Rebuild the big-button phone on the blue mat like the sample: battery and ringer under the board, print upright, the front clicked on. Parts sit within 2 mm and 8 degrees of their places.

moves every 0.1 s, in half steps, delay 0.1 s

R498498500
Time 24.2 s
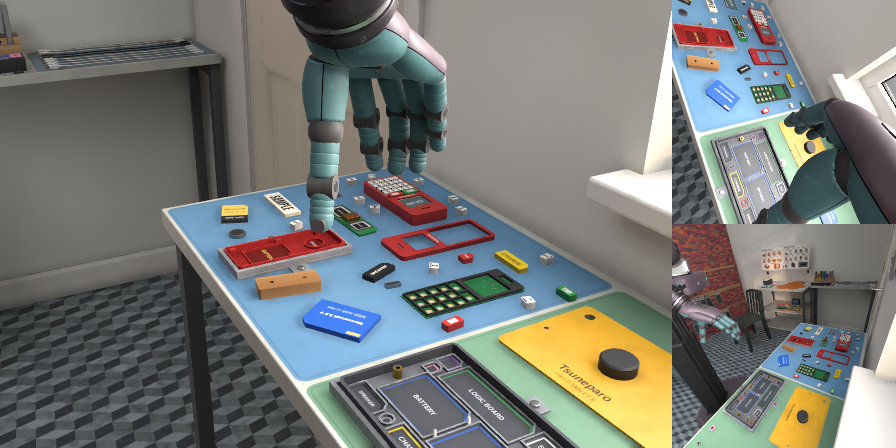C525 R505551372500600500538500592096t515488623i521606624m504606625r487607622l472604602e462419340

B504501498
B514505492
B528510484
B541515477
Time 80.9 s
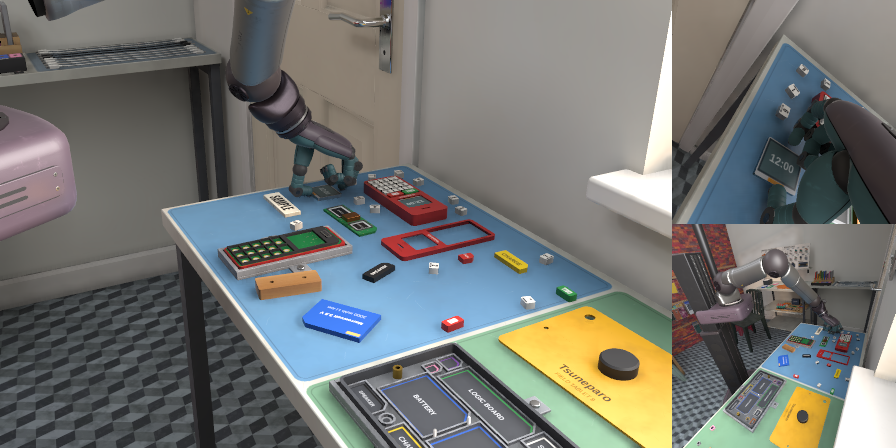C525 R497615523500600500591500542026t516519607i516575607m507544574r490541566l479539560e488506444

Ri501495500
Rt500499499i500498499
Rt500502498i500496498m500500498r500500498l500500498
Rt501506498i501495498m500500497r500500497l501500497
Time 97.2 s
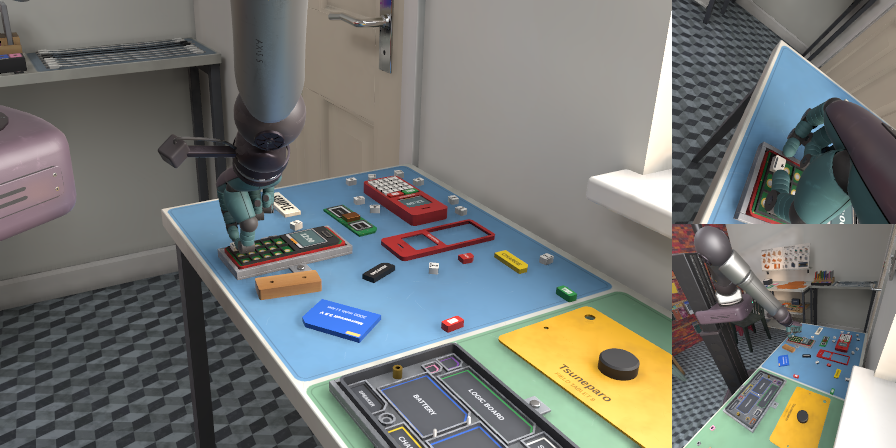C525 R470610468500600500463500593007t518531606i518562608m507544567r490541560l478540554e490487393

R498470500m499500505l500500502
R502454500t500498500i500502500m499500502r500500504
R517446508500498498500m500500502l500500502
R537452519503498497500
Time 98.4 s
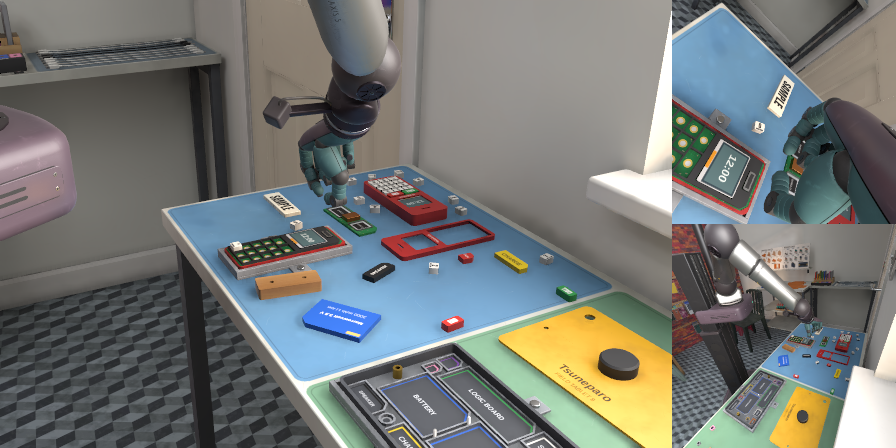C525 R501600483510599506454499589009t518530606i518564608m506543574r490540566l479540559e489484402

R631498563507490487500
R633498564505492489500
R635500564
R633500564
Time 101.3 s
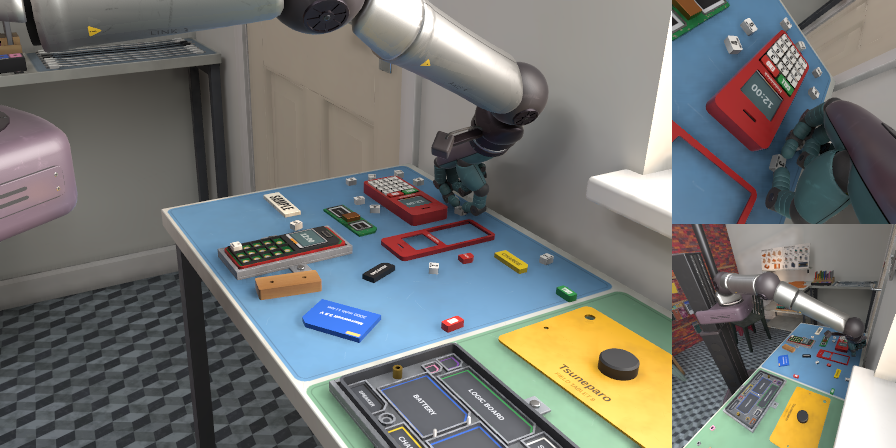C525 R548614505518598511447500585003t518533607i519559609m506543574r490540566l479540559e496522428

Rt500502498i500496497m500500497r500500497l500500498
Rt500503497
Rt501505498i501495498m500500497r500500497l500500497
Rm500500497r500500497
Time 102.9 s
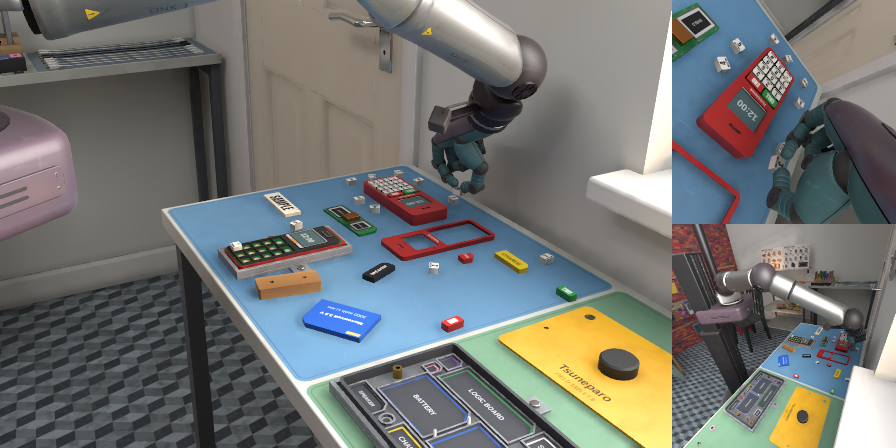C525 R546604504518598511447500585003t518533607i519558609m507545563r490542556l478542551e496514425

R389474429
R375488419500502502500
R368494416500506502500
R364498415500508502500
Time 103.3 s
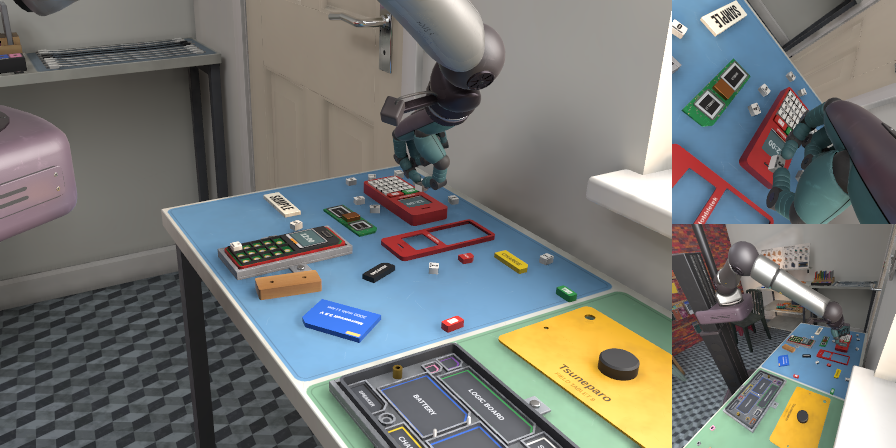C525 R529600493518598511448500585003t518533607i519558609m507545563r490542556l478542551e495498412

R364500415500512500500
R364500415500512500500
R364500415500514500500
R364500415500514502500
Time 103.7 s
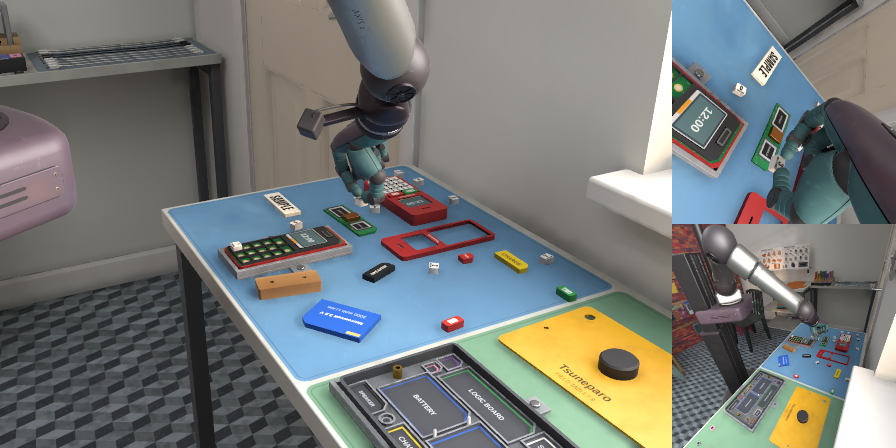C525 R508600480519598510454500589003t518533607i519558609m507545563r490542556l478542551e491486398

R375504421500512502500
R391510431500510502500
R419522450
R448534467500504500500
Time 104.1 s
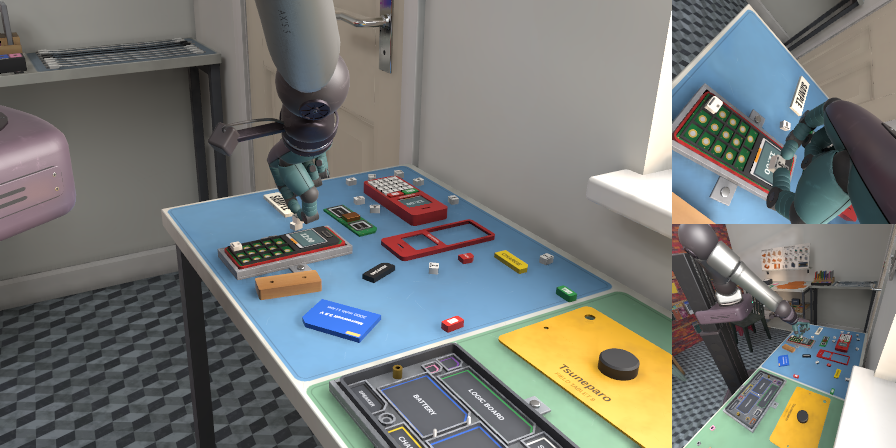C525 R489601468519598508460500592003t518533607i519558609m507545563r490542556l478542551e486482386

R473540483
R489534493
R497522497
R498510500
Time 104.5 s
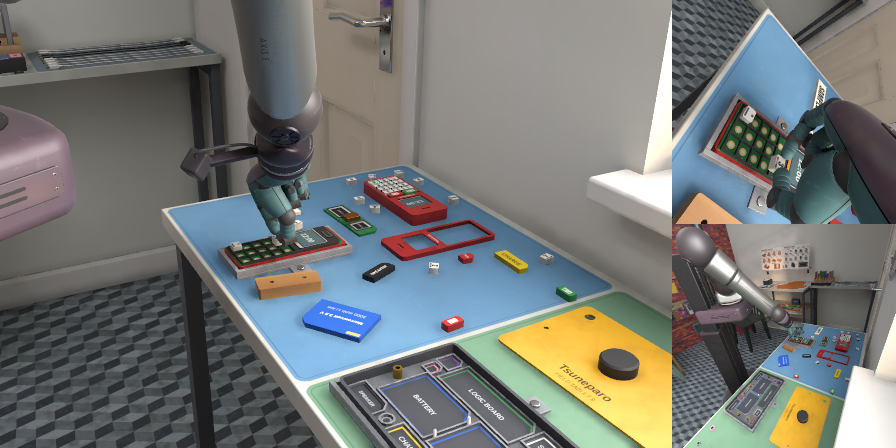C525 R484607465519598508461500592003t518533607i519558609m507545563r490542556l478542551e487486382

hold
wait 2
R498502500
R498504500500502500500
R498508500
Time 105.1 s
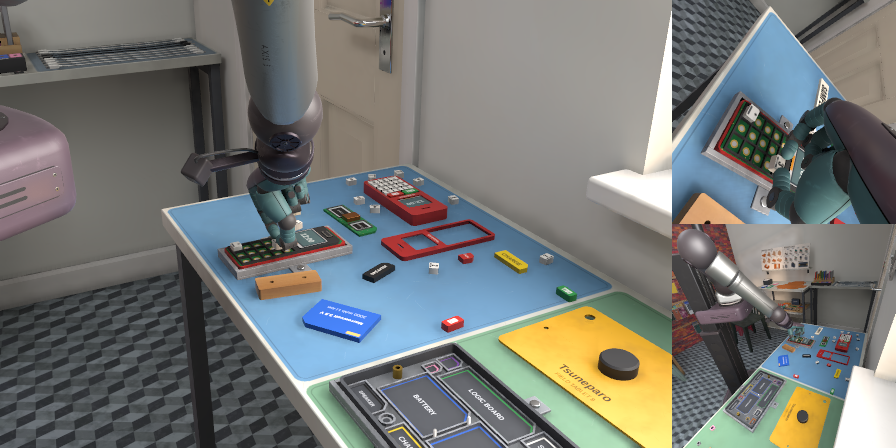C525 R484608465519598508461500592003t518533607i519558609m507545563r490542556l478542551e488488382

R498510500
R498510500500502500500
R498508500
hold
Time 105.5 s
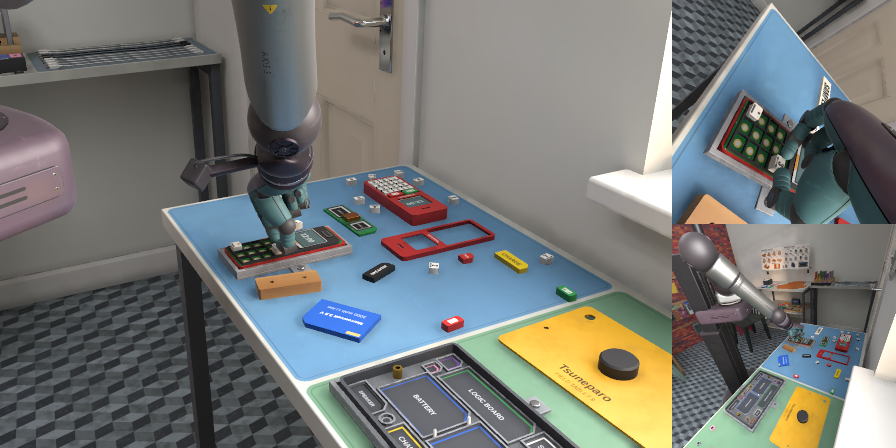C525 R484610465519598508462500592003t518533607i519558609m507545563r490542556l478542551e489489382

R498502500
hold
hold
Rt500502499i500497499
Rt499500500i500499500
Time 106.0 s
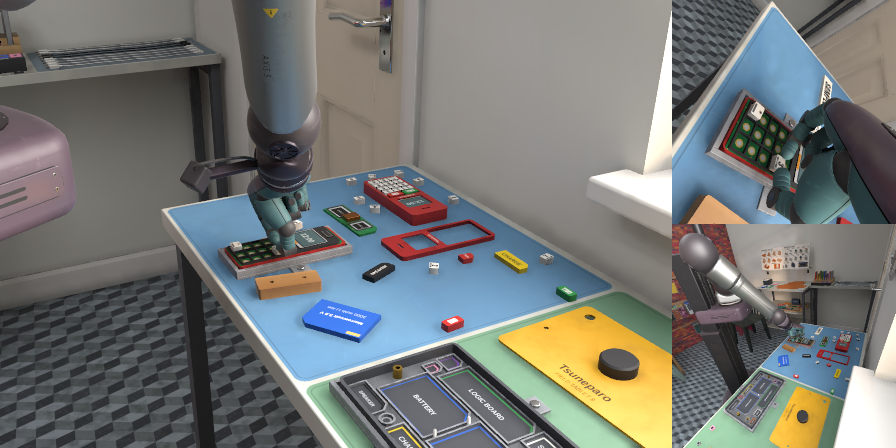C525 R484610466519598508462500593003t518533607i518558609m507545563r490542556l478542551e489490382

Rt500498500i500502500
Rt500496501i500503500
Rt501498500i500505500m500500502r500499501l500499501
Rt500501500i499503500m500499506r501497503l500499504
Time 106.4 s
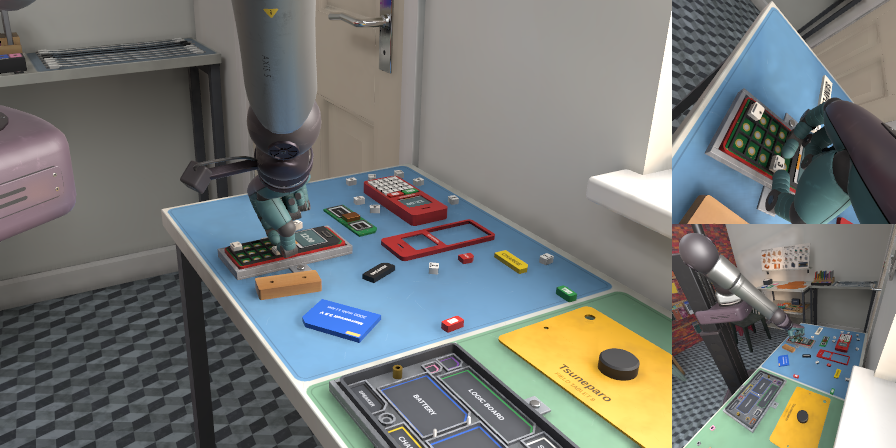C525 R484610466519598508462500593007t517530607i518560609m507545563r490542556l478542551e489490382

R498496500i500501499m500498507r500499506l500499503
R498490500m500499507r500500505l501499505
R498476500m500500505r500500503l501499504
R498458500r500500502l501499504
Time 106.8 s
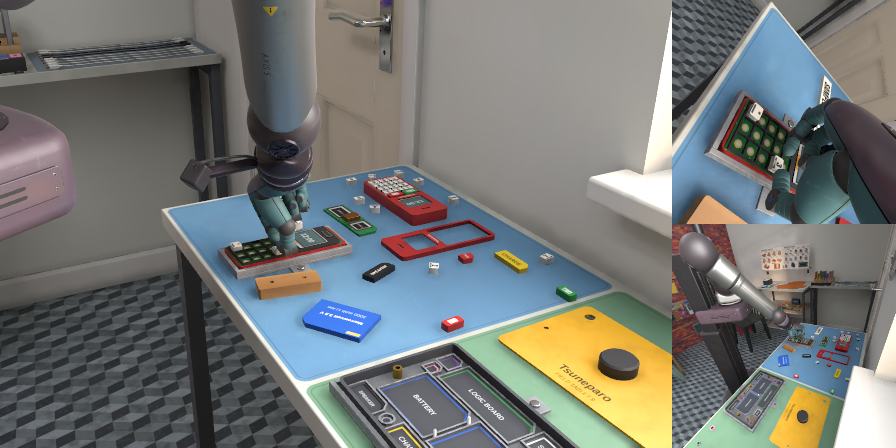C525 R484609466519598508462500593006t517532607i518562608m507543572r490540562l478540556e489490382

R504448511501508502500t500499500r500500502l500500502
R514450528503518503500m500500501r500500502
R532462557506542508500r500500502l500500501
R549476588507568512500
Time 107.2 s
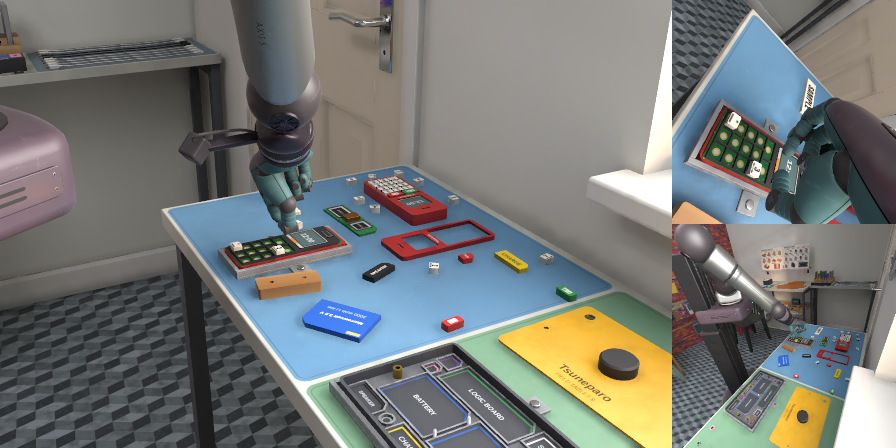C525 R485602468519598508467499595006t517531607i518562608m507543574r490540565l478539559e486484383

R564488614510594517500e528524572
R570494629512614519500e533538594
R573498634510628521500e532544616
R573500634508636520500e523540641
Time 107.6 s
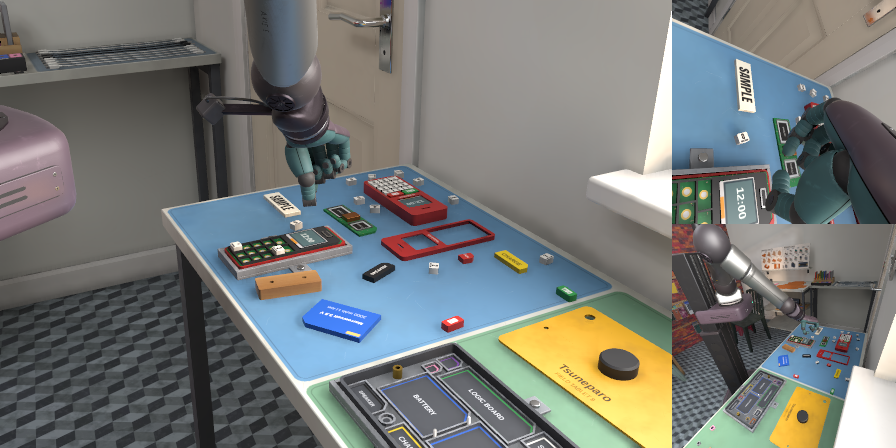C525 R496600486513599505518493598007t517531607i518562608m507543574r490540566l478539560e489485393

R573500634504636519500e512544661
R573500634502632517500e497546672
R571498636499614514500e488556666
R569498635498592510500e481566654
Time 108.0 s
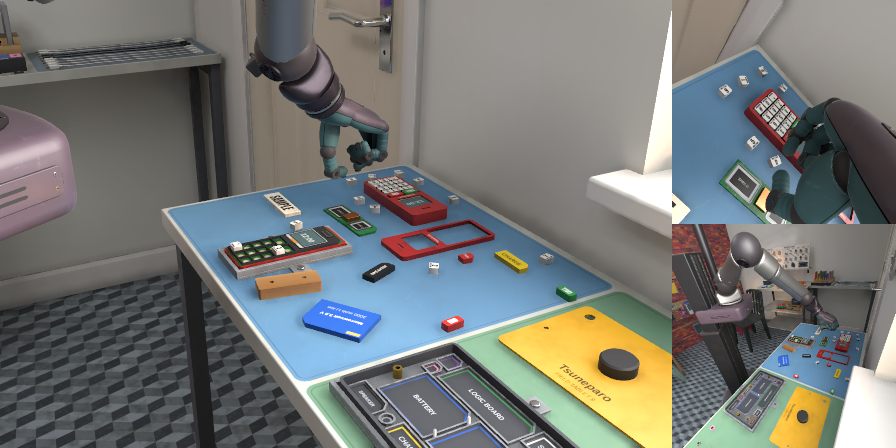C525 R508600507504600502580496560007t517531607i518562608m507543574r490540566l478539560e492492416

R567498635499562506500
R569500633
R565502624
R559506608500504500500
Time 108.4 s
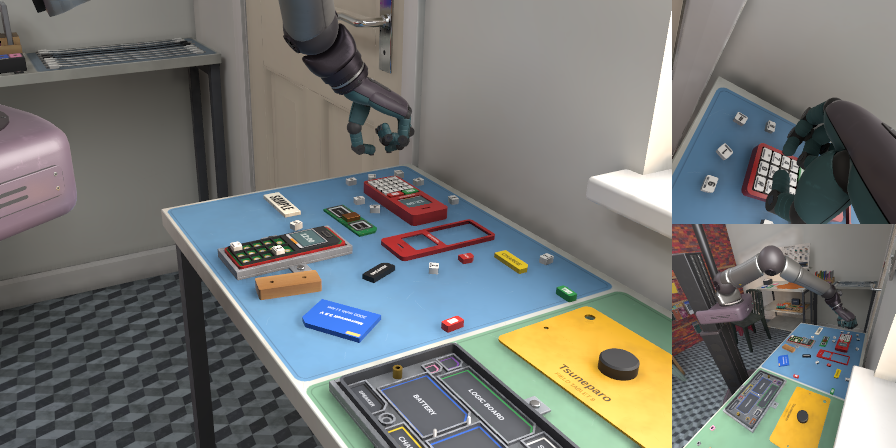C525 R520600529500600500596500529007t517531607i518562608m507543574r490540566l478539560e489502439

R543516580
R527530550
R515534524
R506530508
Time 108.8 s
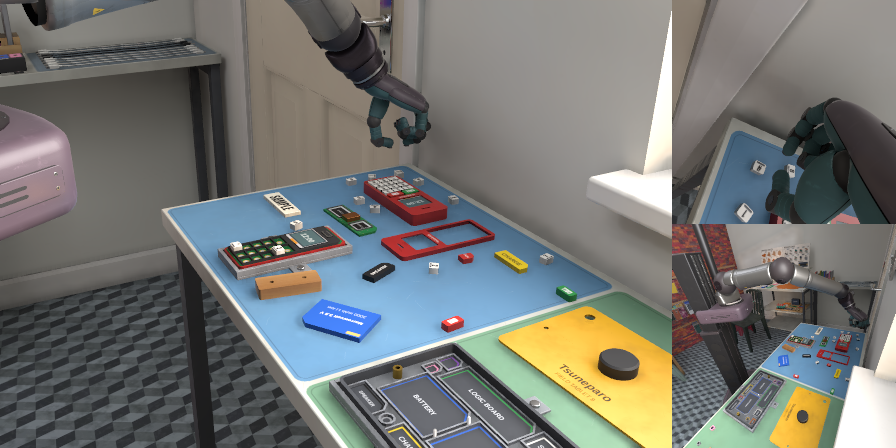C525 R527603542499600500596501528007t517531607i518562608m507543574r490540566l478539560e485513451

R502520500
hold
hold
hold
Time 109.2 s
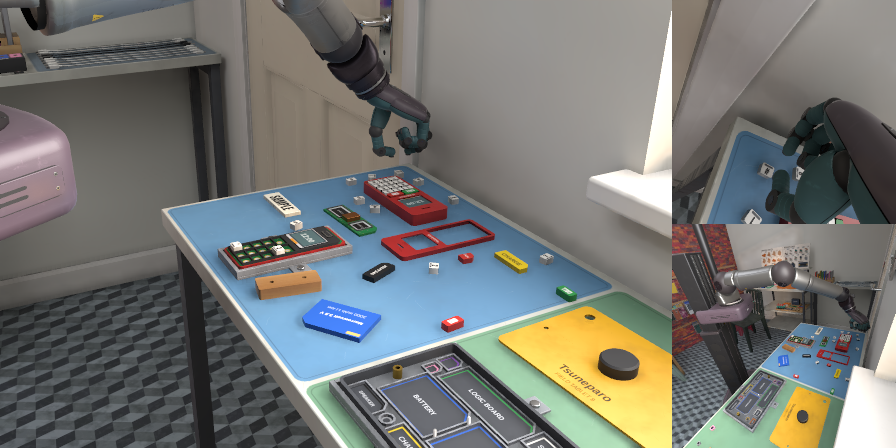C525 R527607542500600500596500529007t517531607i518562608m507543574r490540566l478539560e485517453

hold
R500508498
R500518498
R500528498
R499532498500502500500
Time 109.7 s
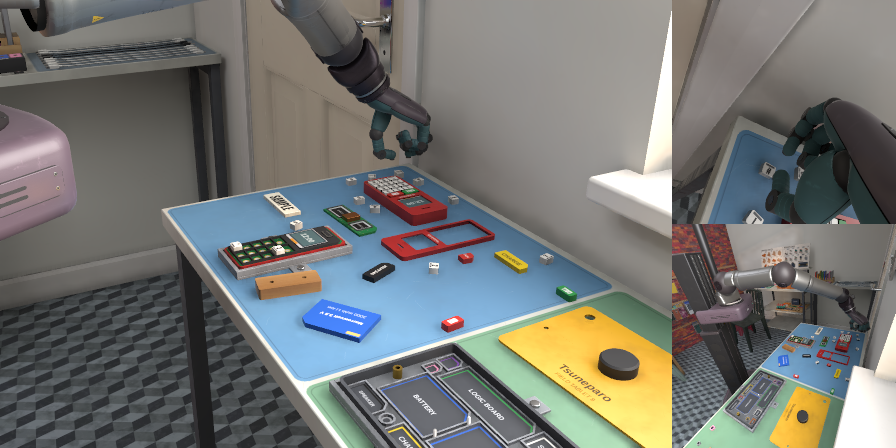C525 R528608542500600500596500529007t517531607i518562608m507543574r490540566l478539560e484517453

R499530498
R499522498
R499516498
hold
